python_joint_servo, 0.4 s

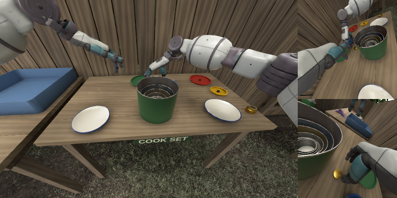R joints -52 145 90 72 122 -68 -55, 869 -91 96, -1 3 -100, 6 100 3, 61, tips 21 17 153, 34 99 154, 9 99 154. L joints 129 56 -72 109 96 -72 4, 723 175 240, 0 1 -100, -64 76 0, 0, tips 73 -128 91, 30 -112 155, 6 -160 147. Torso joints 279. Base. Head -4 39. Camera 264 -6 439, 77 -5 -63, -7 -100 0
right.servo_j([-0.902, 2.536, 1.572, 1.262, 2.131, -1.179, -0.955])
right.gripper.move(0.061)
right.move_thumb(0.021, 0.017, 0.153)
right.move_index(0.034, 0.099, 0.154)
right.move_middle(0.009, 0.099, 0.154)
left.servo_j([2.260, 0.986, -1.255, 1.899, 1.671, -1.262, 0.071])
left.gripper.move(0.000)
left.move_thumb(0.073, -0.128, 0.091)
left.move_index(0.030, -0.112, 0.155)
left.move_middle(0.006, -0.160, 0.147)
torso.move(0.279)
base.move(0.000, 0.000, 0.000)
head.move(-0.066, 0.684)

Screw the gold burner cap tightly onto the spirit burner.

right.servo_j([-0.937, 2.540, 1.558, 1.255, 2.123, -1.145, -0.992])
right.gripper.move(0.062)
right.move_thumb(0.022, 0.017, 0.153)
right.move_middle(0.010, 0.099, 0.154)
left.servo_j([2.259, 0.987, -1.255, 1.899, 1.672, -1.261, 0.070])
left.move_index(0.030, -0.113, 0.155)
